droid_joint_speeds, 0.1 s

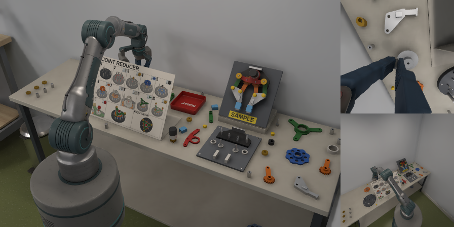R joints -23 43 74 3 59 -46, 648 271 950, 4 6 -100, -93 38 -1, 6. Torso joints 143. Base. Camera -473 -994 1911, 58 56 -59, 66 -75 -5

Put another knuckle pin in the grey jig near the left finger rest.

[-0.01, -0.01, 0.01, -0.01, -0.01, 0.01, 1.00, 0.000, 0.056, -0.301, 0.00]
